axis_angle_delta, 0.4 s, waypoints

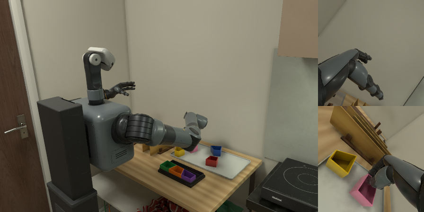R 687 9 41, 16 2 -99, 10 99 4, 0, tips 16 40 123, 24 53 125, 6 52 124, -13 40 60. L 521 341 388, 49 -87 -8, -84 -44 -32, 96, tips 17 13 122, 29 -106 123, 6 -107 125, -18 -107 121. Base. Camera -517 -899 795, 69 66 -31, 68 -73 -3

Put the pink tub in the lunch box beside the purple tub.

right position: -0.2 -0.3 5.1; rotation: 0.01 -0.03 -1.00 2.0; thumb: 0.5 3.3 -1.8; index: -0.2 -2.0 -0.9; middle: 0.0 -1.7 -1.0; ring: 0.0 0.1 -0.3
left position: 0.0 0.0 0.0
base: 0.0 0.0 0.0
